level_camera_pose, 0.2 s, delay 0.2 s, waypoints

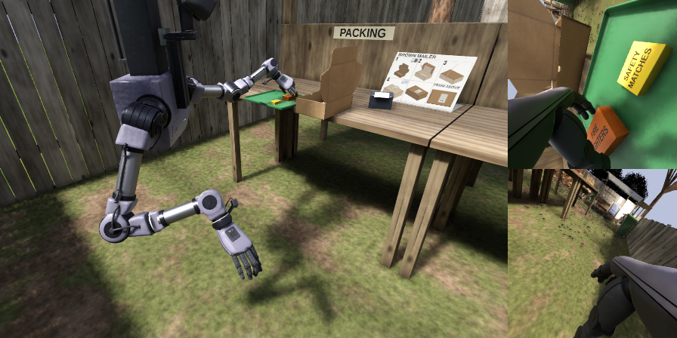R -50 683 640, 7 100 0, 70 -5 -72, 96, tips 15 -12 123, 26 105 124, 5 106 125, -16 106 122, -40 102 103. L 217 442 1799, 40 76 51, -67 -14 73, 71, tips 14 -4 124, 24 -90 125, 5 -90 126, -11 -40 66, -27 -38 59. Base. Camera 1332, -1 48 88, 100 3 0
R488671410507600500570495428096t500500500i500500500m500500500r500500500l500500500 L554610700540576551433486573071t500500500i500500500m500500500r500500500l500500500 B500500500

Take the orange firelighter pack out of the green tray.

L555614700541576550434486574072l500500499 B500500499
